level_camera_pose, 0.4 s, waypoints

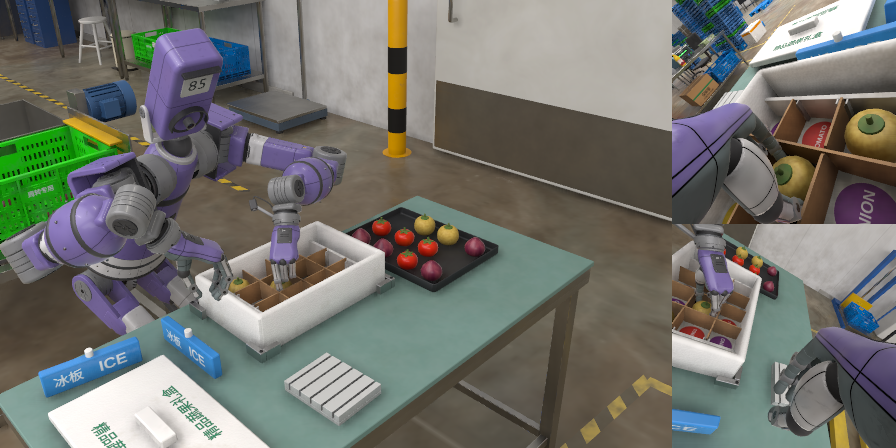R -267 673 1055, 0 100 0, 91 0 42, 14, tips 15 32 124, 21 62 125, 4 62 125, -13 62 122. L -160 847 1345, -2 100 -2, 0 2 100, 29, tips 15 -16 125, 15 -76 125, 6 -44 63, -10 -43 56. Base. Camera 905, -2 46 89, 100 4 0
R433668514500600500591500542014t500500500i500500500m500500500r500500500 L460712586498600498500502600029t500500500i500500500m500500500r500500500 B500500500

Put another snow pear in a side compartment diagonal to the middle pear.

Ri500501500 L460707587498600498500502600032t500502500i500499500m500500504r500501503
